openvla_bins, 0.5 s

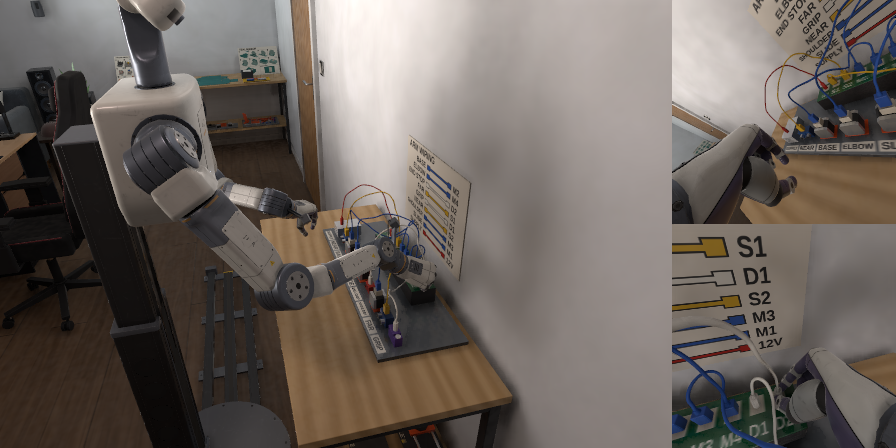R 256 157 1289, 23 43 88, 94 13 -31, 0, tips 15 37 124, 16 58 126, 7 45 63, -10 43 56, -22 42 51. L -87 18 1433, 8 69 72, -60 61 -52, 9, tips 15 -29 124, 15 -64 126, 6 -43 74, -10 -40 66, -21 -39 60. Base. Camera 850, -4 -88 -48

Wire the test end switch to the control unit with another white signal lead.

128 125 126 128 128 128 1 127 120 133 127 135 133 128 128 128 128 129 127 128 128 127 128 128 128 128 128 128 24 128 128 128 128 128 128 128 128 128 128 128 128 128 128 128 128 128 128
